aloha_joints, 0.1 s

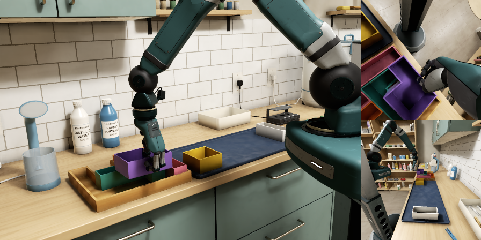R joints 20 31 110 38 -145, 506 -192 103, 37 -50 -79, -45 64 -62, 0, tips 19 56 116, 23 66 101, 5 68 108. Torso joints 745. Base. Camera 500 698 441, -11 -96 -25, -99 12 -4
[0.341, 0.545, 1.916, 0.656, -2.537, 0.00, 0.019, 0.056, 0.116, 0.023, 0.066, 0.101, 0.005, 0.068, 0.108, 0.745, 0.000, 0.000, 0.000]

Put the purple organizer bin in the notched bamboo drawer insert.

[0.344, 0.572, 1.917, 0.628, -2.540, 0.00, 0.022, 0.071, 0.106, 0.023, 0.064, 0.101, 0.005, 0.065, 0.108, 0.745, 0.000, 0.000, 0.000]
